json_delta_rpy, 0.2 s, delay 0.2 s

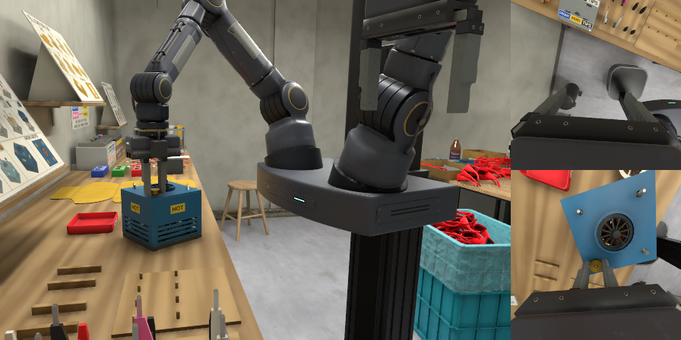R 457 -112 142, -1 0 -100, -99 -13 1, 23. L 299 439 343, 0 0 -100, 0 -100 0, 110. Base. Camera 654 744 337, -46 -87 -17, -88 47 2

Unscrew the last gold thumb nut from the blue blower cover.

{"right": {"position": {"x": 0.2, "y": 0.5, "z": -0.7}, "rotation": {"roll": 0.3, "pitch": -0.4, "yaw": 9.0}, "grip": 0.09}}
